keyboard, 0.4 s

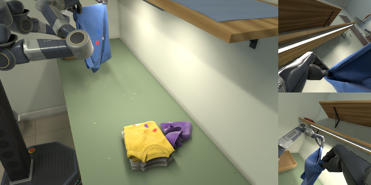R -345 313 1255, 17 76 63, 46 -62 63, 0, tips 11 43 125, 20 51 126, 3 53 126, -13 47 122, -27 49 110. L -219 313 1468, 60 71 -36, -63 70 33, 0, tips 14 -39 126, 21 -51 126, 3 -48 126, -13 -47 122, -28 -49 109. Base. Camera 1563, 1 56 83, 100 -1 0

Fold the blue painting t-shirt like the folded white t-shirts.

R> a23 f4 w36 q6 j2 L> d4 f3 w18 i1 e3
